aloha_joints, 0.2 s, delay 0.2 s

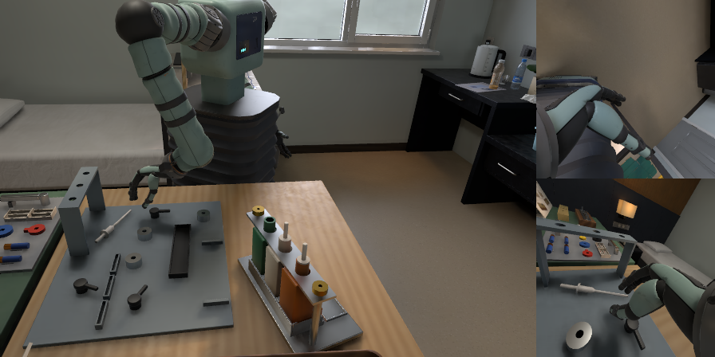R joints 59 99 -124 111 -118 85 18, 49 -566 957, -21 -42 -88, -96 25 11, 30, tips 13 19 105, 20 59 105, 5 63 105. L joints -48 27 -19 104 97 -8 72, 145 240 811, 82 -57 -10, -7 -27 96, 81, tips 13 10 103, 18 -89 104, 3 -90 105. Torso joints 394. Base. Camera 641 -1196 1469, -33 82 -47, 92 40 4
[-0.834, 0.479, -0.339, 1.808, 1.701, -0.142, 1.248, 1.00, 0.013, 0.010, 0.103, 0.018, -0.089, 0.104, 0.003, -0.090, 0.105, 1.026, 1.723, -2.168, 1.930, -2.065, 1.492, 0.323, 0.37, 0.013, 0.019, 0.105, 0.020, 0.059, 0.105, 0.005, 0.063, 0.105, 0.394, 0.000, 0.000, 0.000]

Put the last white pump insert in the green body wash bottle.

[-0.833, 0.479, -0.340, 1.808, 1.700, -0.142, 1.249, 1.00, 0.013, 0.010, 0.103, 0.018, -0.089, 0.104, 0.003, -0.090, 0.105, 1.003, 1.740, -2.190, 1.819, -2.028, 1.433, -0.068, 0.26, 0.013, 0.025, 0.104, 0.020, 0.053, 0.104, 0.005, 0.056, 0.104, 0.394, 0.000, 0.000, 0.000]
